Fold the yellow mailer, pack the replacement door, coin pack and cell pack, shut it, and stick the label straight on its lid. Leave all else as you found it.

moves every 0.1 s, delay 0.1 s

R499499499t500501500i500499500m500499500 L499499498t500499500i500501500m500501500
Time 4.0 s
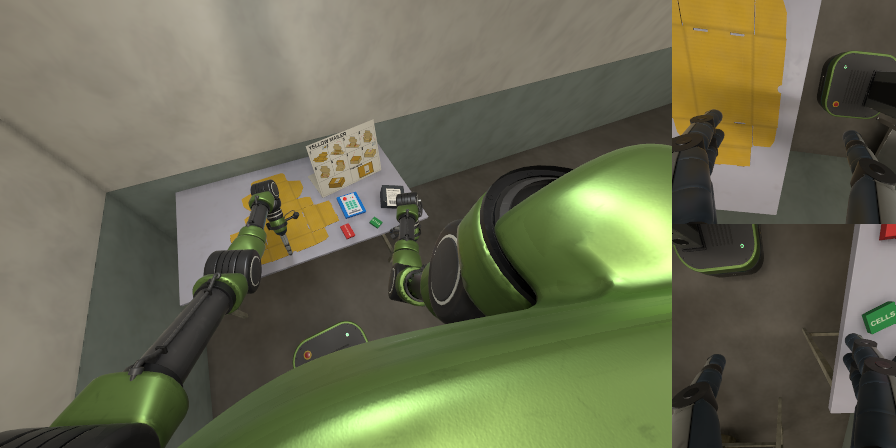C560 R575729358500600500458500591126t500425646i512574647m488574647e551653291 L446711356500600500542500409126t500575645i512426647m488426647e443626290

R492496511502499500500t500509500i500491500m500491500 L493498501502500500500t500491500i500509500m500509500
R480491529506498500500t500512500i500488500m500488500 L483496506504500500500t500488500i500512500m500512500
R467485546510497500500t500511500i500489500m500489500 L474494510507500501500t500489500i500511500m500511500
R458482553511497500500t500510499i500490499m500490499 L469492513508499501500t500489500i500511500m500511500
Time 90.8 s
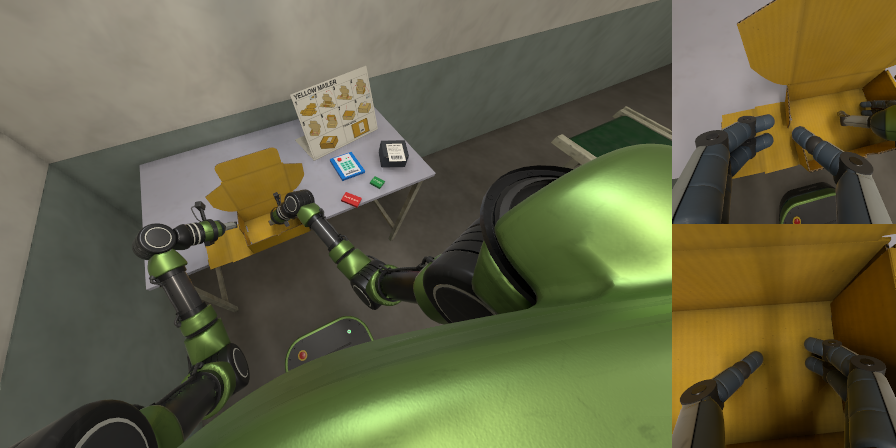C560 R448700373487590542590493544044t500468645i512530647m488530646e527651292 L405665341490580559599500516020t500518645i512481646m488481646e435654240

Rm500503502 L496545438
L499536456
L500521476m500499500
hold
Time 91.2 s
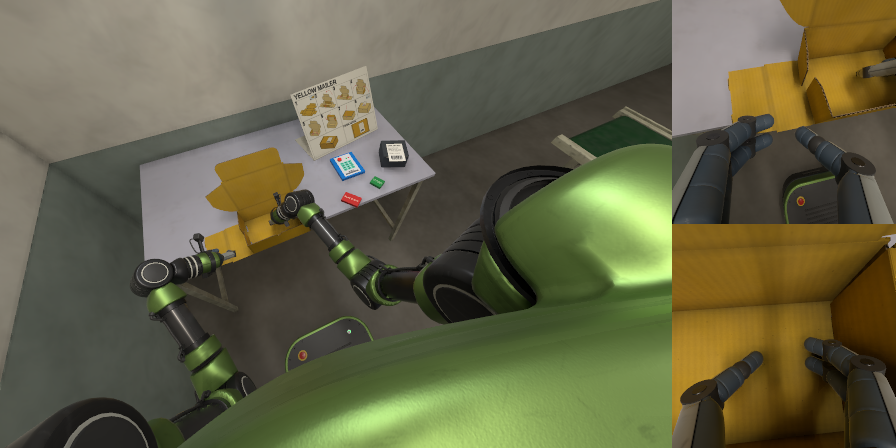C560 R448700373487590542590493543044t500468645i512530647m488530646e527651292 L404678322491582556599499517024t500521645i512481647m488480647e445656224

hold
Rm500504502
L500501500499500500500
L499512499505501497500t500499500m500501500
L498532496516503492500
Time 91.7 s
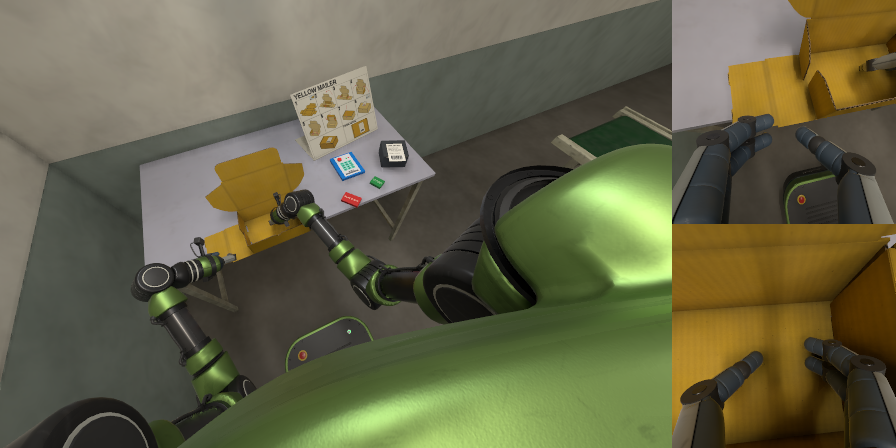C560 R448700373487590542590493543044t500468645i512530647m488530646e527651292 L404679321491582556599500517024t500521645i512481647m488480647e445656223

L497553493527504487500
L496565490534505485500
L497569492537501487500
Rm500505502 L499571495536496491500
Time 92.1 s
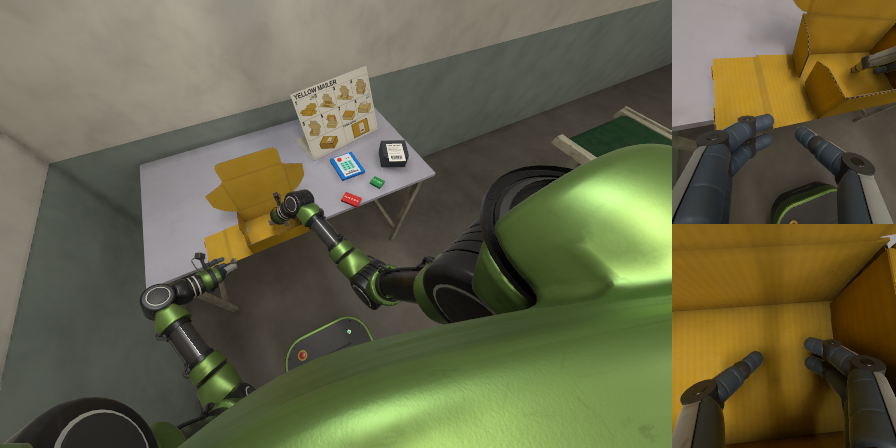C560 R448700373487590542590493543045t500468646i512530647m488530647e527651292 L404694319504564577598483509023t500520645i512481647m488481647e450656220

L497559506531488497500t500501500m500499500
L491537520523479501500
L487508528510477507500t500503500i500497500m500497500
L488483525497482514500m500497500
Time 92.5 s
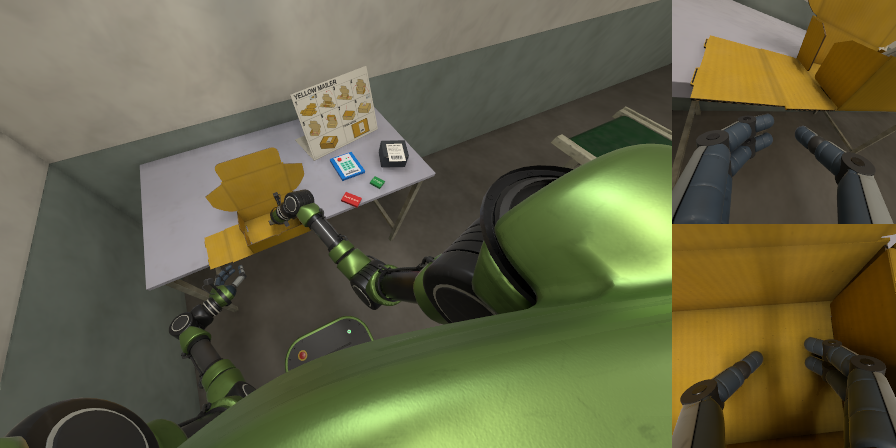C560 R448700373487590542590492543045t500468646i512530647m488530647e527651292 L403710321498537593596474512024t500521645i512481647m488480647e449656221

L492466517486490516500t500505500i500495500m500495500
Rm500505501 L497457510479495514500
L500455508476496508500t500507500i500494500m500495500
R502513498499499498500 L503455508475495502500i500496500m500496500
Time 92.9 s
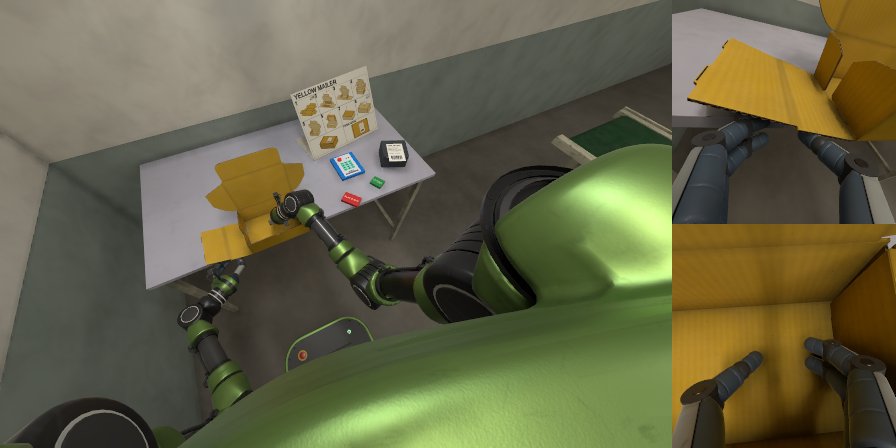C560 R447700373487590543590493543045t500468646i512530647m488530647e527651292 L400703327479543588596490528031t500524645i512476647m488476647e453656216

L505456509476493498500t500508501i500494500m500495500
Rt500490501 L507457510478492495500t500507501m500496500
L511459515479491493500t500509500i500495500m500495500
L516460521478491492500t500507500m500496500
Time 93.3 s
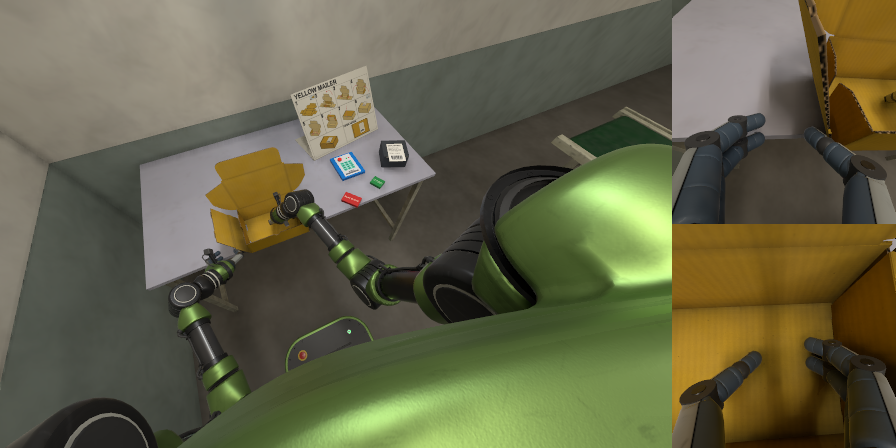C560 R447700373486589543590493543047t500466646i512530647m488531647e527651292 L401690329474564572594499534044t500532646i512471647m488471647e452656215

Rt500492501 L521467525482493487500t500508500i500495500m500495500
L524476525491496481500t500506500
Rt500493501 L523488522500498477500t500508500i500495500m500495500
L522496519504500478500
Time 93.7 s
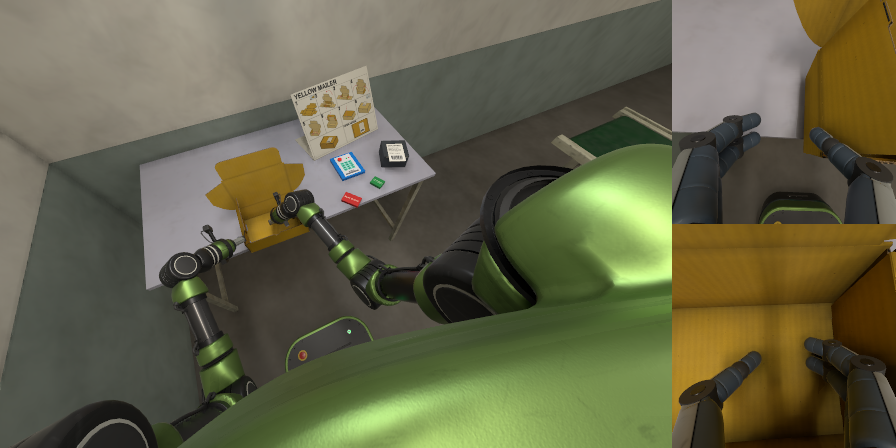C560 R448700373486589543590493543047t500467646i512530647m488531647e527651292 L408679336481580556590492543052t500535645i512465647m488466647e444656226

Rt500493501 L519501517504500482500t500513500i500495500m500495500
Rm500503501 L516504514502501487500t500514500
Rt500494501 L513508513501501490500t500512500m500497500
L511513512501501491500t500508500m500498500
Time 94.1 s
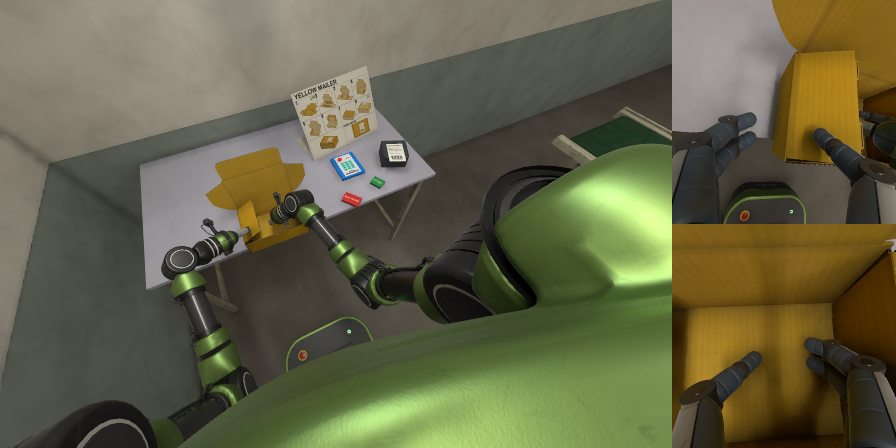C560 R447700373486589543590493543047t500467646i512530647m488531646e527651292 L413679342496580560587473542066t500544645i512461647m488461647e443656229

Rm500503502 L509515510501501492500
Rt500501500i500498499m500499500 L506511507t500501500
Rt500506499i500496499m500496499 L503505504501500498500t500499500
Rt500507498i500495499m500495499 Lt500497500
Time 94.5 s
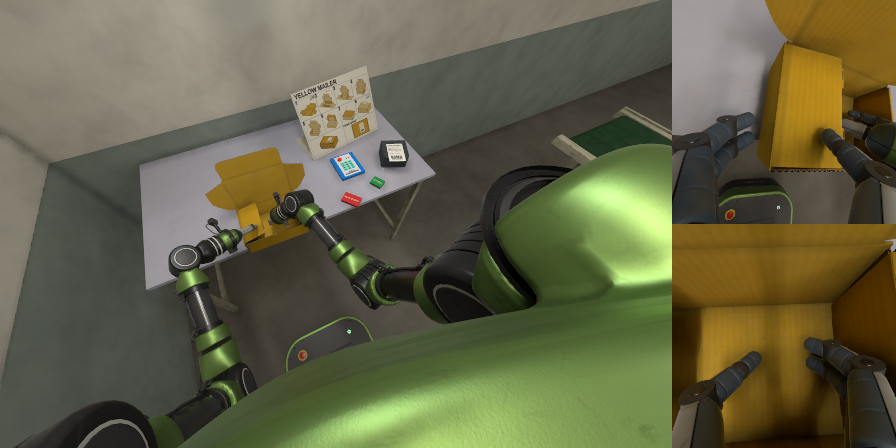C560 R447700373487589543590493543046t500467645i512529646m488531646e527651292 L416683345504580560585465541072t500549645i512460647m488460647e442656230

Rt500507499 Lt500496501
Rt500507499m500493500 Lt500494501
Rt500504500 L500501500t500498501i500499500m500499500
Rt500503500i500501500m500494500 L500503501499501501500t500495500i500502500m500502500
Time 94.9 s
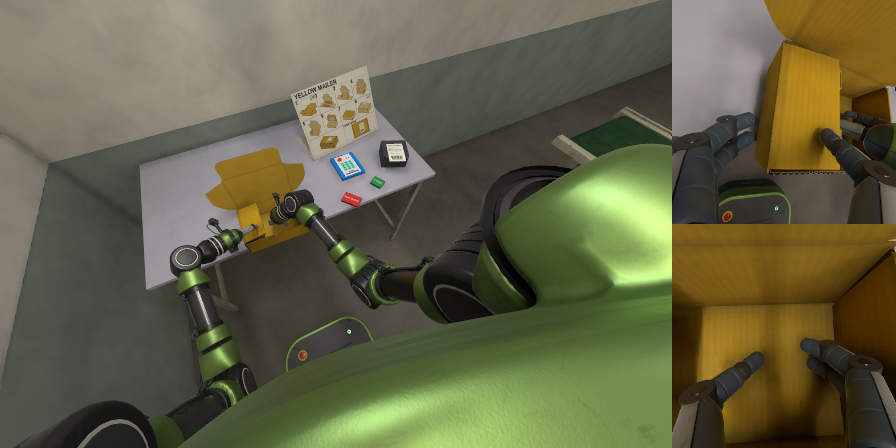C560 R447700373487589543589492544041t500470644i512525646m488532646e527651292 L416683345504579561584465541070t500547646i512460647m488460647e442656230

Rt500501500i500502500m500496500 L500505502498501502500i500498500m500498500
Rt500500501i500503501 L500506503498502503500i500497500m500497500
Rm500497501 L500507503498502503500m500497500
Rt500499501i500502501 L501507504498502503500
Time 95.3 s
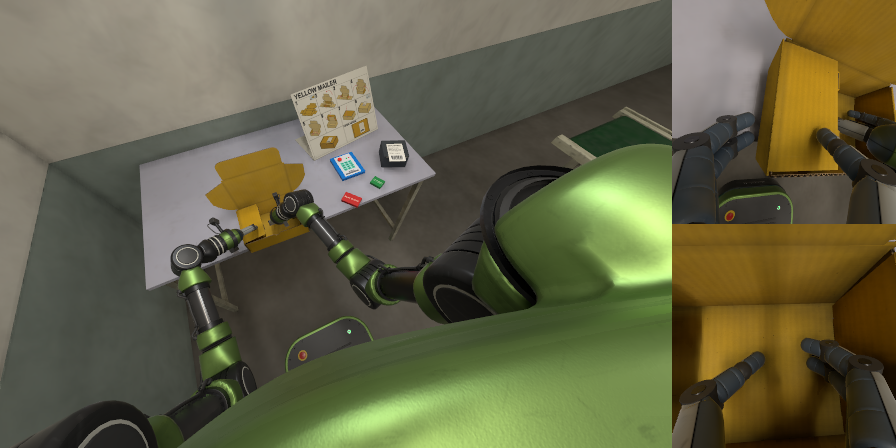C560 R447700373487589543589492544042t500471644i512527646m488532646e527651292 L416684345503580560586467540069t500544645i512459647m488458647e441656231

Ri500502500m500498501 L501507504497502503500t500497500i500501500m500501500
L501507504497502503500t500496500i500503500m500503500
Rt500498501 L500507504496502503500t500493499i500506499m500506499
L500507504496501503500t500498500i500502500m500502500
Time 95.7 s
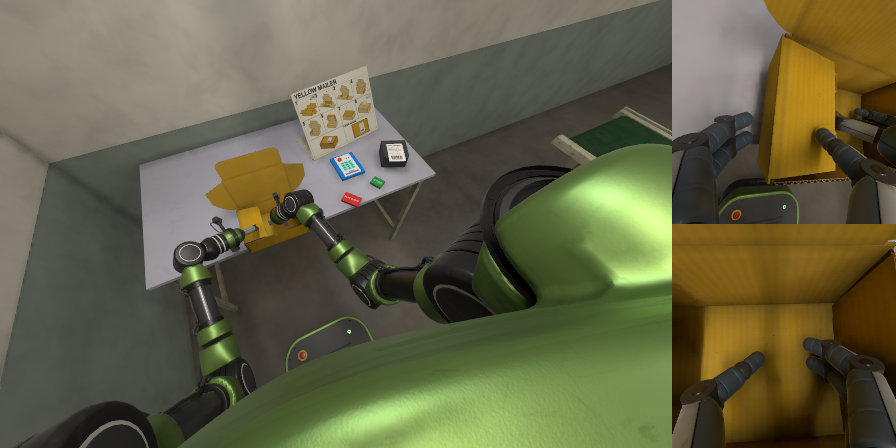C560 R447700373487589543589492544042t500471644i512529646m488531646e527651292 L416686346502582558587470539067t500543645i512459647m488458647e441655232

L499506505496501503500t500499500
Rt500499501 L500507505496501503500
L500506504496501502500
L500505503496500502500
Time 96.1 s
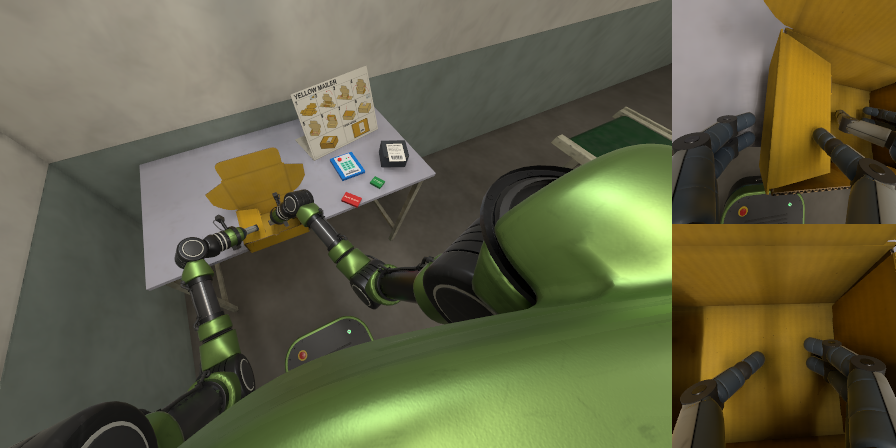C560 R447700373487589543589492544043t500470644i512530646m488531646e527651292 L416688348501584554589474539063t500541645i512461647m488461647e440655235

hold
L500502501499500501500t500500501
hold
Lt500499501
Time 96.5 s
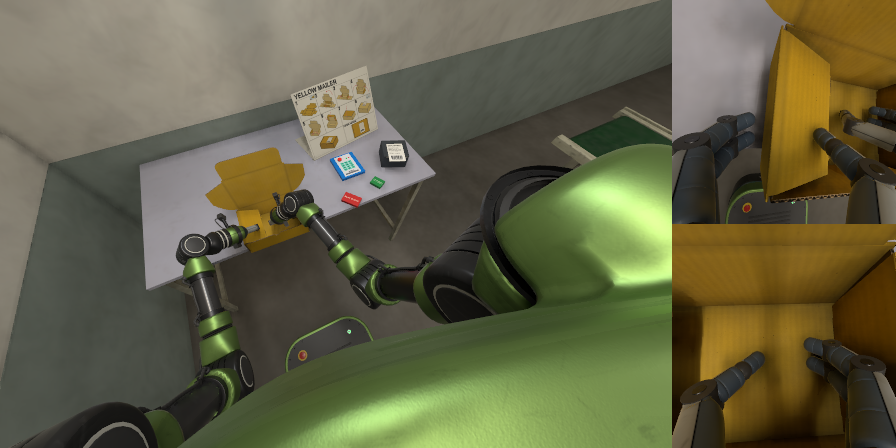C560 R447700373487589543589492544043t500471644i512530646m488531646e527651292 L416689348500586552589477539064t500541645i512461647m488460647e439655237

hold
Rt500498501 L500502501498500501500t500498500i500502500m500502500
L500505503496500503500t500494499i500505500m500505500
L500507505494500505500
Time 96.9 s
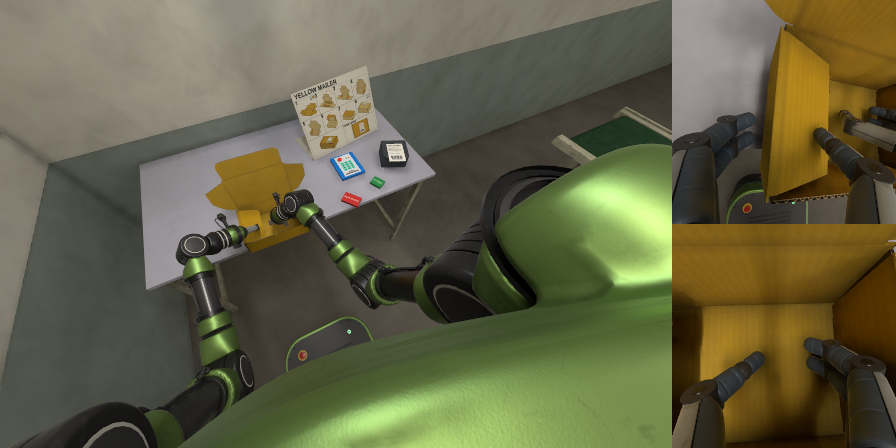C560 R447700373487589543589492544043t500471644i512530646m488531646e527651292 L416689349500586551589477539063t500541646i512461647m488461647e439655237

L500508506492501507500t500494499i500505499m500505499
L499508506491501509500t500494499i500505499m500505499
L499509506491500510500t500494499i500505499m500504499
L499510505491500512500t500494500m500504500
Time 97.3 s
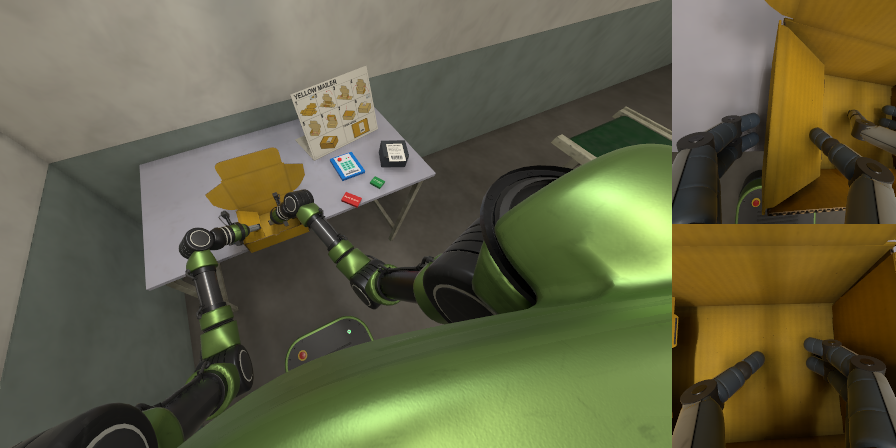C560 R447700373487589543589492544043t500470644i512530646m488531646e527651292 L416692350493590544591487539051t500535645i512467646m488467646e438654241

L500510505491500512500t500495500i500503500m500503500
L499510503491500512500t500496500i500503500m500503500
L499510502492500510500t500496500i500504500m500504500
L497508501494500508500t500496500
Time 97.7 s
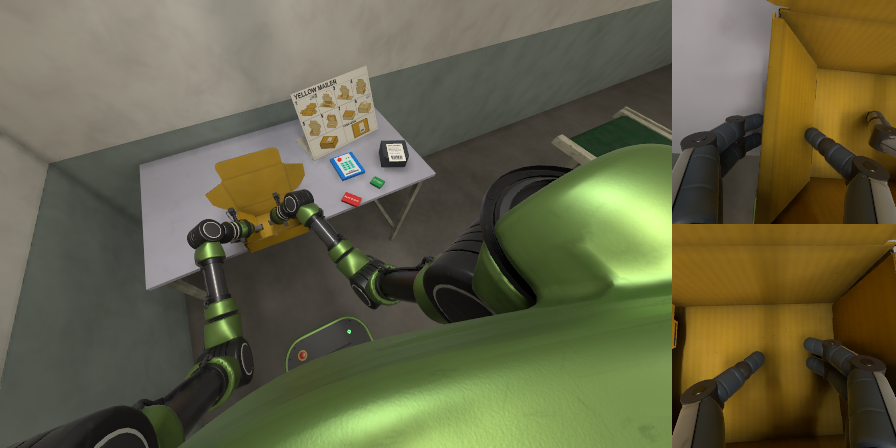C560 R447700373487590543589492544043t500470644i512530646m488531646e527651292 L415695351483592536592501540044t500531644i512471646m488470646e438653244

L497507500496500507500t500496500i500503500m500503500
L496507499497500506500t500496500i500503500m500503500
L497507499498500506500t500496500i500503500m500503500
L497507499498500506500i500503500m500503500
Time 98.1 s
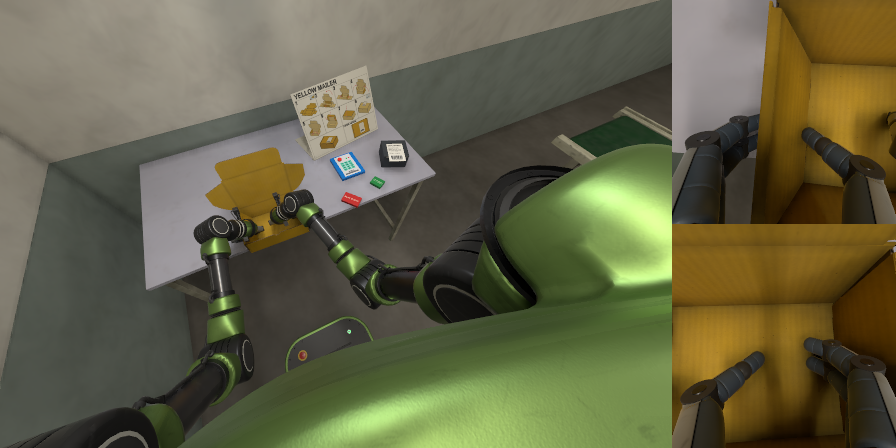C560 R447700373487589543589492544043t500470644i512530646m488531646e527651292 L414697351475592530591511540037t500527644i512474646m488474646e438653246

L496506499498500506500t500496500i500503500m500503500
L496506499498500505500i500503500m500503500
L495507499497500505500
L495508498497499505500
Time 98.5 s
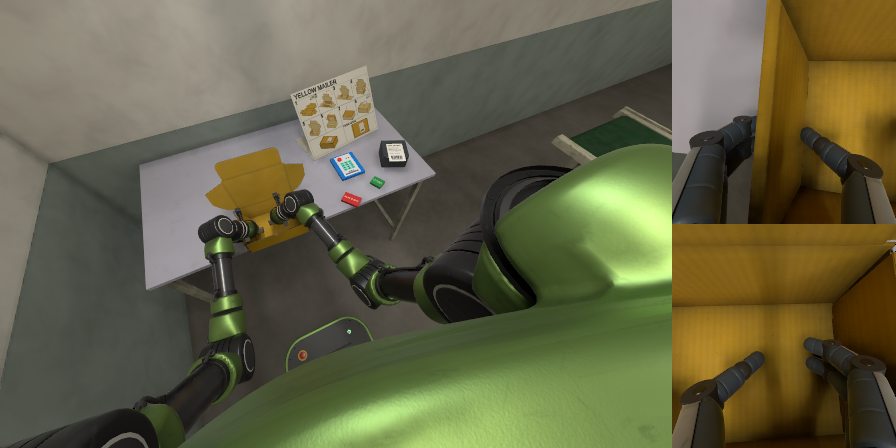C560 R447700373487589543589492544043t500470645i512530646m488531646e526651292 L413698351470591529590518539031t500526645i512478646m488478646e439653246

Rt500500501
hold
hold
L495506498499500501500
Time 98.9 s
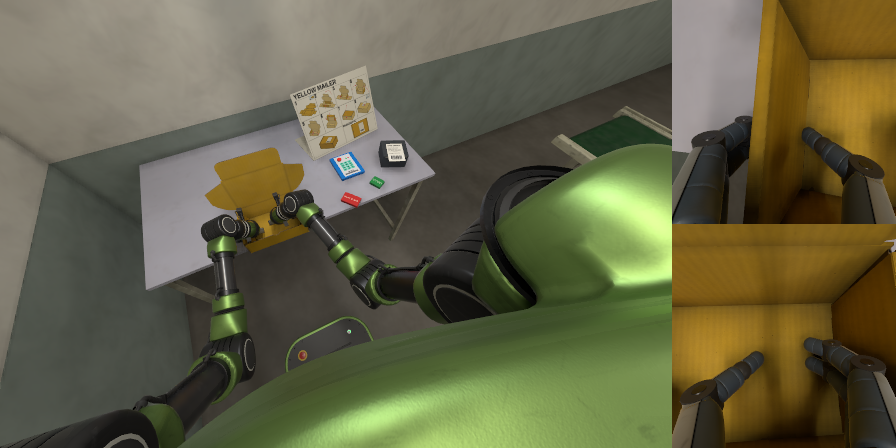C560 R447700373486589543589492544043t500470645i512530646m488530646e526651292 L412699351467590527589521539032t500527645i512479646m488478646e439653247

hold
Rt500499500
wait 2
Rt500500501
Rt500502501i500498500m500498501
Rt500503500m500497500
Rt500502500m500497500
Rt500501500m500498500
Ri500501500
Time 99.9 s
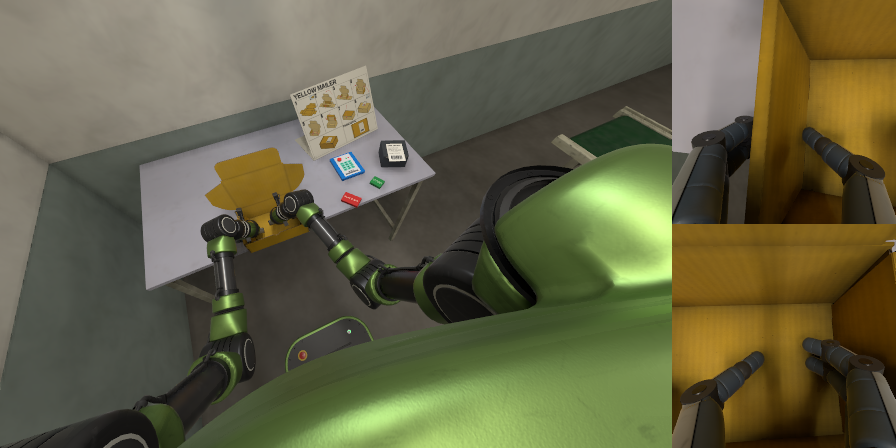C560 R447700373487589543589492544043t500470645i512529646m488531646e526651292 L412699351467590527590521539032t500528645i512479646m488478646e439653247

Rt500500501
Rm500499501
Rt500499501i500501500
hold
hold
Ri500501500
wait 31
L496507498
L496511498500499499500
L495515498500499498500
L495516497500499498500
hold
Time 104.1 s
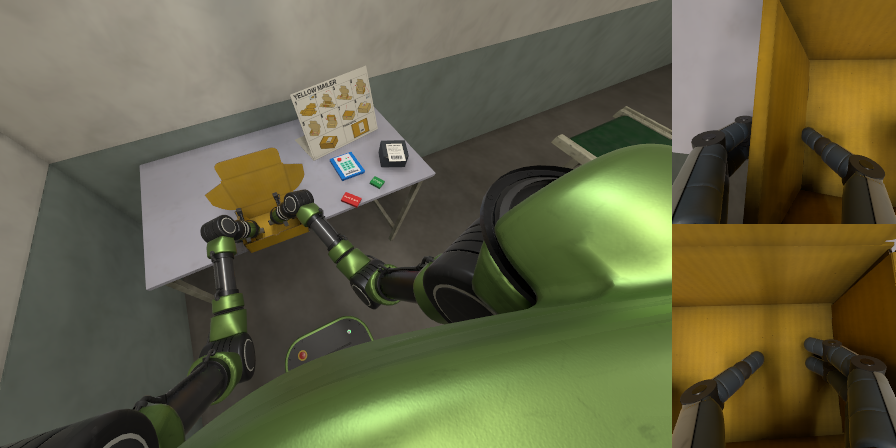C560 R447700373487589543589492544043t500470645i512530646m488530646e526651292 L412699351468591528590519539031t500527644i512479646m488478646e438653247

hold
hold
hold
L493509497501500493500
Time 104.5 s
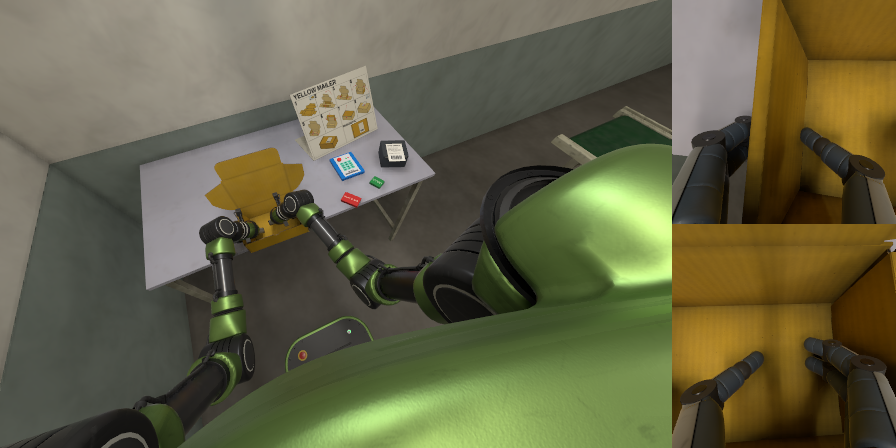C560 R447700373486589543589492544043t500469645i512530646m488530646e526651292 L412700352470591529590517539030t500525643i512479646m488478646e438653247

L492505496505500485500
L492501496508500478500
L492496496510500475500
L494492497511500474500t500493499
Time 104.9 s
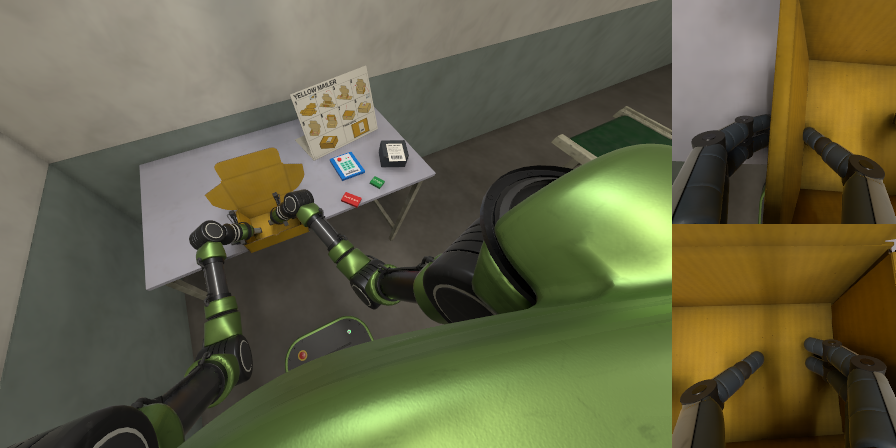C560 R447700373487589543589492544043t500470645i512530646m488531646e526651292 L412700351485593535592499540033t500528645i512479646m488479646e437653245

L495489498511499475500i500501499m500501499
L496490499508499482500t500490497i500503499m500503499
L497494500504499491500t500490497i500504499m500504499
L499502500498500505500t500490498
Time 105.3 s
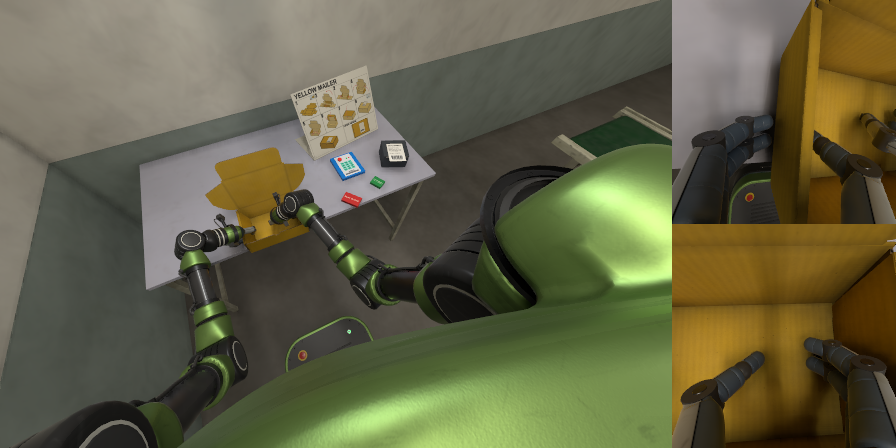C560 R447700373487590543589492544043t500470645i512530646m488531646e527651292 L412697350508589545588473539029t500526645i512480645m488480645e434653244

L501508501493500516500t500489498i500503500m500503500
L502513501490500524500t500488497i500503499m500504499
L501517500489500527500t500488497i500503499
L500520500489500527500t500487496i500503499m500503499
